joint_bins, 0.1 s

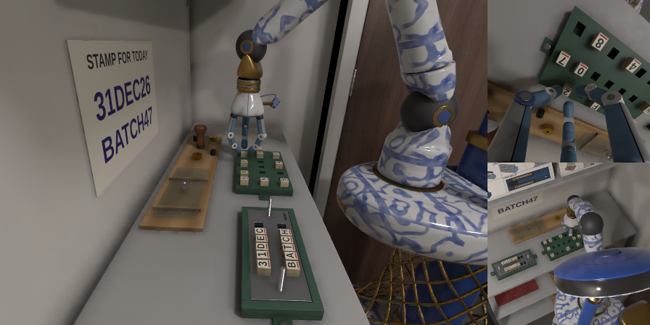R joints -2 22 -16 111 8 48 -109, 473 -83 49, 1 0 -100, -1 100 0, 24, tips 0 -20 147, 18 10 146, -17 9 147. Torso joints 478. Base. Camera 492 611 307, -3 -91 -40, -100 0 5

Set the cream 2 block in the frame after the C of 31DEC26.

128 130 129 129 129 125 128 43 128 128 128 128 128 128 128 128 128 128 128 128 128
